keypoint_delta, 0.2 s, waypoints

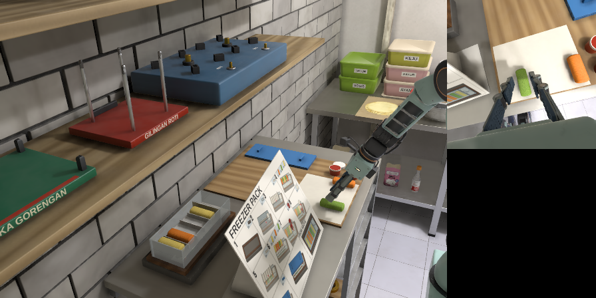R 336 751 1110, -42 87 25, 49 -1 87, 41. Base. Camera 825, -2 46 89, 100 5 0

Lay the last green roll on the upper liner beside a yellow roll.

R500518500499500498498500499
